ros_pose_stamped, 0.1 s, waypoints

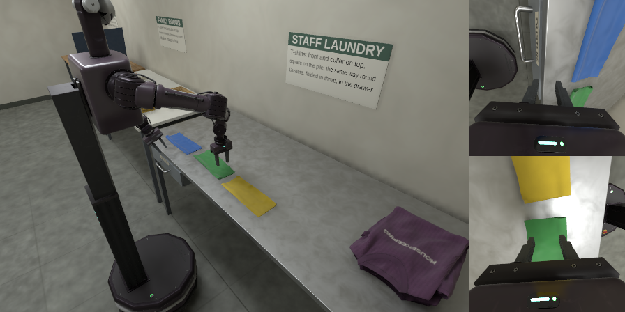R 486 -124 886, 0 0 -100, -100 5 0, 50. L 298 262 866, 37 -23 -90, 92 -1 38, 34. Base. Camera -157 -1158 1693, 48 69 -54, 81 -59 -4
right_pose: {position: {x: 0.4857, y: -0.1237, z: 0.8862}, orientation: {x: -0.689, y: 0.725, z: -0.002, w: 0.001}}
right_gripper: {position: 0.0499}
left_pose: {position: {x: 0.2977, y: 0.2619, z: 0.8660}, orientation: {x: 0.708, y: 0.669, z: 0.057, w: 0.218}}
left_gripper: {position: 0.0341}
base: {forward: 0.0000, left: 0.0000, turn_left: 0.000}

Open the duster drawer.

right_pose: {position: {x: 0.4849, y: -0.1239, z: 0.8864}, orientation: {x: -0.689, y: 0.725, z: 0.000, w: 0.000}}
left_pose: {position: {x: 0.2737, y: 0.2771, z: 0.8465}, orientation: {x: 0.701, y: 0.655, z: 0.110, w: 0.260}}
base: {forward: -0.0001, left: -0.0006, turn_left: 0.000}
